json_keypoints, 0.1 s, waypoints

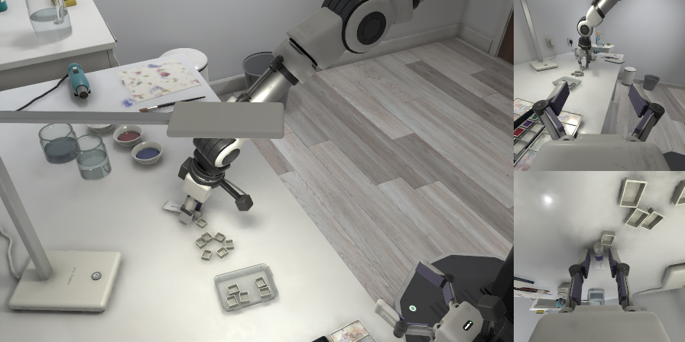R 743 -318 760, 22 -29 -93, 78 63 -1, 32. L 530 64 855, 29 -95 9, -96 -29 0, 96. Camera 909 375 1462, -32 -69 -65, -91 42 -1
{"right": {"points": [716.5, -283.4, 871.6, 722.9, -334.8, 760.3, 763.1, -302.2, 759.6]}, "left": {"points": [495.0, 178.4, 843.5, 474.0, 47.3, 855.0, 585.0, 80.8, 854.5]}}

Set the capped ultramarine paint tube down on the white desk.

{"right": {"points": [714.6, -284.1, 872.1, 721.6, -335.2, 760.7, 761.8, -302.5, 760.3]}, "left": {"points": [495.1, 177.4, 843.2, 475.1, 46.4, 854.9, 585.1, 80.0, 854.0]}}
